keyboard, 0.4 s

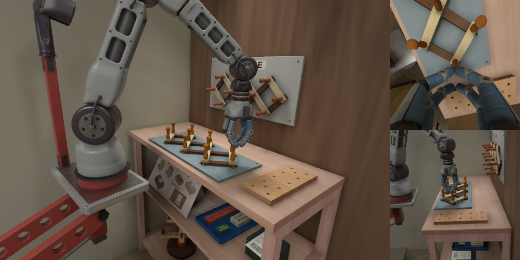R 154 254 749, 0 100 1, 93 0 37, 0, tips 19 -8 146, 18 7 147, -18 9 146, -18 -9 146. Base. Camera 371, 1 28 96, 100 -2 0

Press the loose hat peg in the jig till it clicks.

> f15 w1 thumb 0 5 -2 index 0 -7 -3 middle 0 -7 -3 ring 0 8 -3
